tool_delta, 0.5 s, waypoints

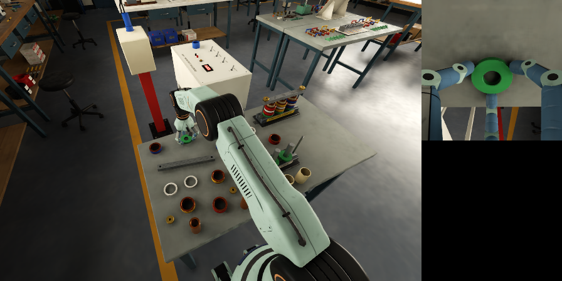R -129 694 612, 0 100 -1, -100 0 9, 56, tips 0 -35 147, 31 18 147, -31 18 147. Base. Camera 709, 0 76 65, 100 0 0

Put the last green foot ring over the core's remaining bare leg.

R506488480500500500482t500513496i483490494m517491494
